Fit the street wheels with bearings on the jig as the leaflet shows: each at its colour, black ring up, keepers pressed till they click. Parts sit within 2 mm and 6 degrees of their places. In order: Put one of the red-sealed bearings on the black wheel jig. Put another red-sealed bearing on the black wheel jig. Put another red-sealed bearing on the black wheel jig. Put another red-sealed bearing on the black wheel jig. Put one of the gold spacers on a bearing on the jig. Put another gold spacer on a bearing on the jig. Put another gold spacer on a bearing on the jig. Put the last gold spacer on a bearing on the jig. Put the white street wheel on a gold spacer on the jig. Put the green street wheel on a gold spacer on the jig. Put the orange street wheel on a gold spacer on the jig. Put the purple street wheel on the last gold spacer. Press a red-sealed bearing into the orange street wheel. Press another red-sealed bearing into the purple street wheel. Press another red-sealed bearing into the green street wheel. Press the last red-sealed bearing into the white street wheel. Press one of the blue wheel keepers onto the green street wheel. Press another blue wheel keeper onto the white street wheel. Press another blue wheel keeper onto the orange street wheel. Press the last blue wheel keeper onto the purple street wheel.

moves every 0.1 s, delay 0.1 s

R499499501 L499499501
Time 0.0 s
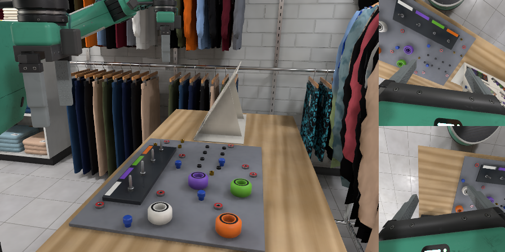C518 R451531368499600500491500600110e387502306 L484522488500600500491500600110e437481568

B503496500
B512486500
B522475500
B528468501
B527468501
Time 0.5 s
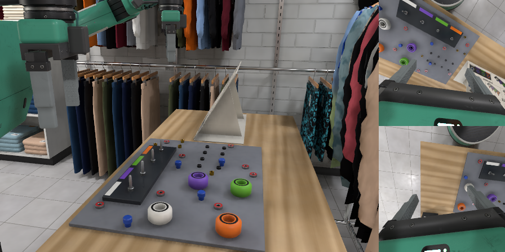C518 R457531363500600499491501600110e392501302 L490522483500600500491500600110e442481563

B520476500
hold
hold
hold
hold
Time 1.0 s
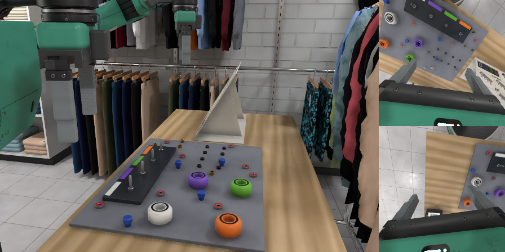C518 R464531355500600500491500600110e401502293 L497522476500600500491500600110e450481555

hold
hold
hold
hold
hold
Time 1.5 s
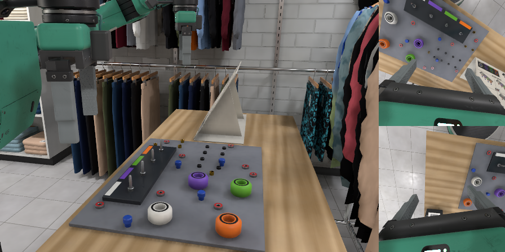C518 R465531354499600500491500600110e401502293 L498522475500600500491499600110e451481554

hold
R499501501 L500501501
R497506507500497500500 L503507505500497500500
R495513516500494500500e507502501 L508516510500493499500
R492523527500492500500e513503503 L516528518500491499500
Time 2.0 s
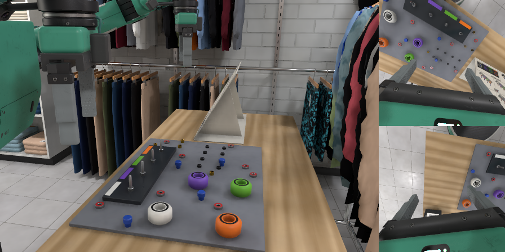C518 R464533356499600500488500599110e401502293 L499524476500600500488500599110e451481555

R490533535500492500460 L522538523500491498500
R490538540500492500460 L526544526501490496500
R489539541500491500460 L526545526501489495460
R488539541501491499460e528491512 L526544527501489495460
R488540541501491499467e534493515 L526544527501489495460
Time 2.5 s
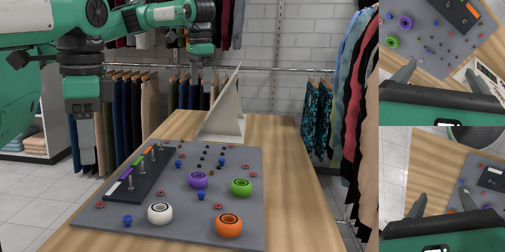C518 R459553377499600499472501596048e413499297 L513547489506600502469500595089e452493561

R489540541501490500500e539489519 L526544526502489494460
R489540541501490500500 L526545527502489494466
R489539542500490499500 L526545527502489495500
R488539542500491499500 L526544527502489497500e506522497
R489540541501491500500 L525544526501489498500e507520494
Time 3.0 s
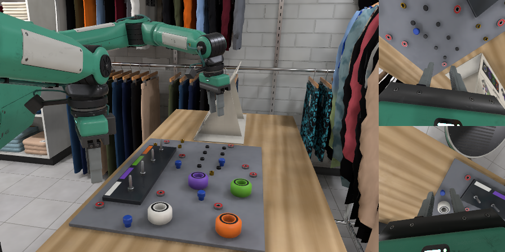C518 R454573396500600499457501590035e431494307 L526569501512599507452500588036e453503563

R489540540501491500500 L525544525501490498500
R490537537501491499500e548508547 L523542523500490499500
R491533533501492499500 L520538521500490499500
R494526523501492500500 L513528514500491499500
R496518514500493500500 L507518508500492499500
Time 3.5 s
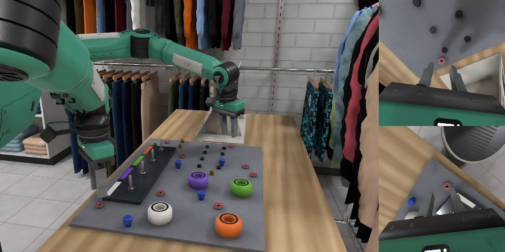C518 R450592415500600500443500582035e456496329 L539591513512599510437500577036e457514560

R498509506 L502508503
hold
L499499500500500500500
hold
hold
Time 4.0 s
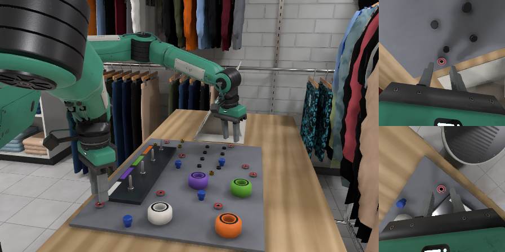C518 R449596417500600500440500580035e461499335 L540594515512599510432500574036e457517558

R500499500500499500500
R499499500
L498498500
L498498499
L498498500
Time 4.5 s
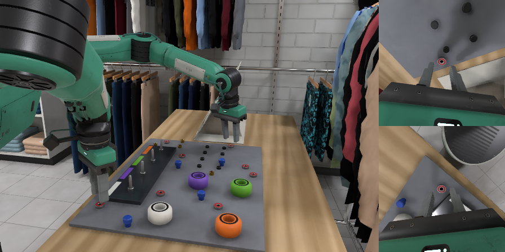C518 R449595417500600500439500579035e461499335 L540594514512599510432500574036e457517558

hold
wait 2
L499506499
L499513498
L498515498
L499512499
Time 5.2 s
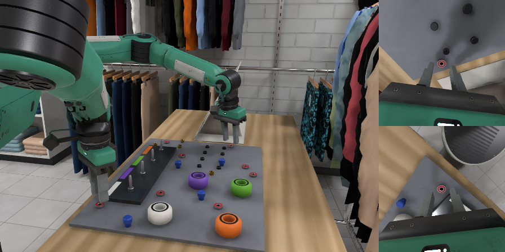C518 R449595417500600500439500579035e461499335 L540597514511599510432500574036e458518558

L499506500
hold
hold
L499499500500500500464
hold
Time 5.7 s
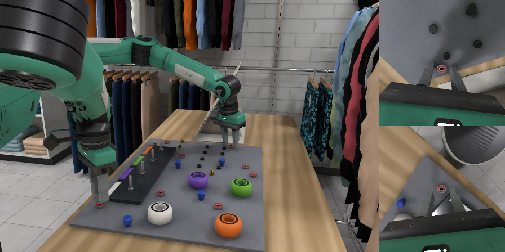C518 R449595417500600500439500579035e461499335 L540600514512599510432500574036e458520558

hold
hold
L498498500
L496493499
L493487496500501500500
L481484489500504500500
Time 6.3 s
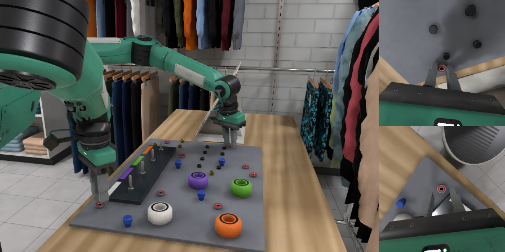C518 R449595417500600500439500579035e461499335 L539600514511599510432500574020e458520558

L468485481500507500500
L458488476500508500500
L456489474500508500500
L454489473500509501500
L454489473500510501500
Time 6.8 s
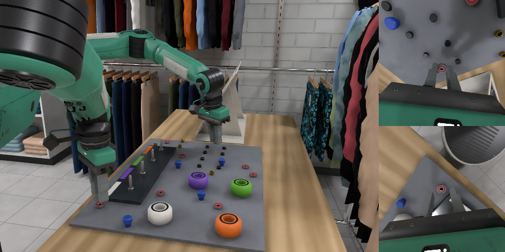C518 R449595417500600500439500579035e461499335 L523593504513599509441500581020e454514565

L454489473500510501500e496488504
L454489472500510500500
L455488472500510500500
L455488472500509501500
L455489473499509501500
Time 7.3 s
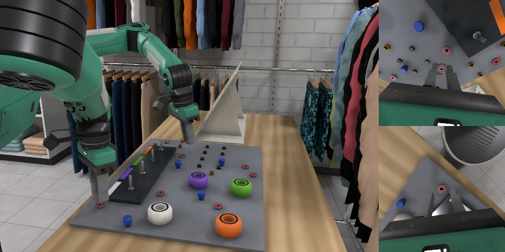C518 R449595417500600500439500579035e461500335 L500588490515599507456500590020e452508567

L455490473500509501500
L458491475500509500500
L463492478500509500500
L474497485500509500500e504496493
L484502491500507501500e503498496
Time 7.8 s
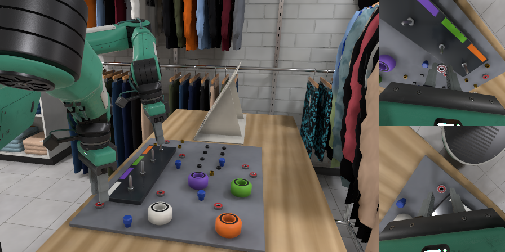C518 R449595417500600500439500579035e461500335 L478583477516599505471500596020e453505564

L492503496499504501500
hold
hold
hold
L499507500
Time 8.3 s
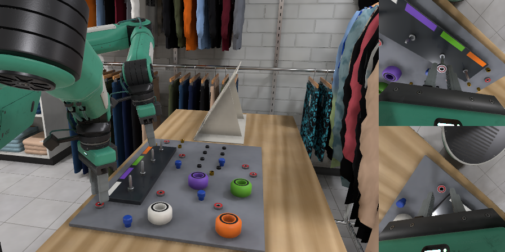C518 R449595417500600500439500579035e461499335 L474584475515599503478500598020e454504562

R499500500 L499515500
R499506499 L499521500
R498512499 L499522500
R498514499 L499519500
R498511500 L499513500
